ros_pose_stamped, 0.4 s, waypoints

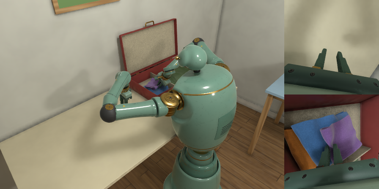R 526 -127 88, 51 -1 -86, 86 0 51, 11. L 415 306 190, 10 1 -99, 99 -2 10, 30. Base. Camera -517 918 1037, 63 -52 -57, -66 -75 -4
right_pose: {position: {x: 0.5263, y: -0.1271, z: 0.0875}, orientation: {x: 0.683, y: 0.682, z: 0.183, w: 0.187}}
right_gripper: {position: 0.0107}
left_pose: {position: {x: 0.4149, y: 0.3055, z: 0.1902}, orientation: {x: 0.712, y: 0.700, z: 0.039, w: 0.034}}
left_gripper: {position: 0.0303}
base: {forward: 0.0000, left: 0.0000, turn_left: 0.000}

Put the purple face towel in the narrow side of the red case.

right_pose: {position: {x: 0.5267, y: -0.1264, z: 0.0879}, orientation: {x: 0.684, y: 0.682, z: 0.181, w: 0.185}}
right_gripper: {position: 0.0337}
left_pose: {position: {x: 0.4144, y: 0.3052, z: 0.1904}, orientation: {x: 0.712, y: 0.700, z: 0.041, w: 0.038}}
base: {forward: 0.0002, left: -0.0003, turn_left: 0.000}
